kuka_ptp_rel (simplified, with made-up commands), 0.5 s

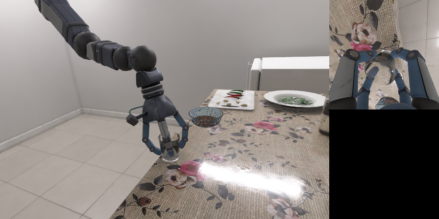R joints 16 44 45 0 -72 -135, 575 -161 37, 27 -8 -96, -47 86 -20, 49, tips 0 -34 146, 32 0 147, 0 32 146, -32 0 146. Torso joints 370. Camera 789 -599 334, -42 84 -35, 90 42 -7

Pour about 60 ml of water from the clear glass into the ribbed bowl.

GRIP(51.5)
SET_thumb({thumb_x 0.0, thumb_y -11.7, thumb_z 3.3})
SET_index({index_x 18.1, index_y -0.6, index_z 6.1})
SET_middle({middle_x 0.0, middle_y 15.6, middle_z 5.4})
SET_ring({ring_x -17.1, ring_y 2.7, ring_z 5.8})
